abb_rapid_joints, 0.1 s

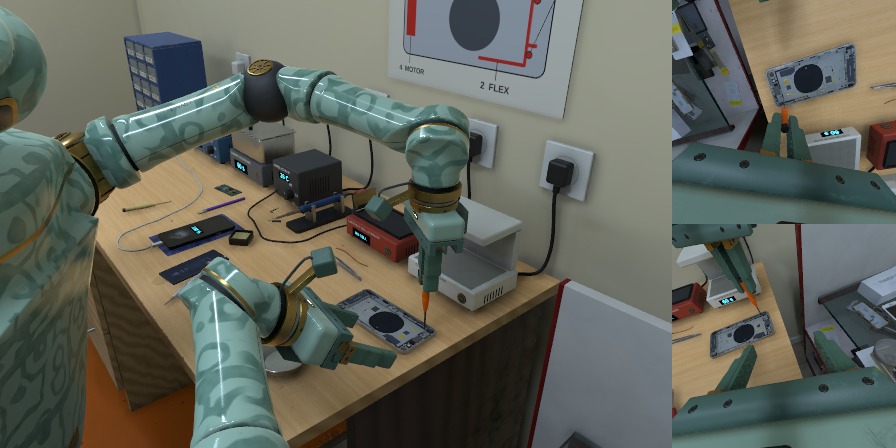R joints 100 20 -89 123 56 -95 -72, 555 43 82, 73 38 -56, 46 -89 1, 80. L joints 129 21 -113 69 -97 99 -158, 653 154 95, 0 0 -100, -17 99 0, 10. Torso joints 143. Base. Camera 520 -506 529, 0 89 -46, 100 -1 -2
T_ROB_R: MoveAbsJ [100.3,20.5,-89.4,123.1,55.8,-94.7,-72.5], vmax, fine, tool0;
T_ROB_R: g_MoveTo 80.2;
T_ROB_L: MoveAbsJ [128.9,21.1,-113.2,69.2,-97.5,99.3,-157.9], vmax, fine, tool0;
T_ROB_L: g_MoveTo 9.6;
Set_torso [143.0];
Set_base [0.0,0.0,0.0];

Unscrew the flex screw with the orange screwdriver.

T_ROB_L: MoveAbsJ [128.7,21.3,-113.1,69.7,-97.7,99.1,-154.5], vmax, fine, tool0;
T_ROB_L: g_MoveTo 0.0;
Set_base [0.0,-0.1,0.0];
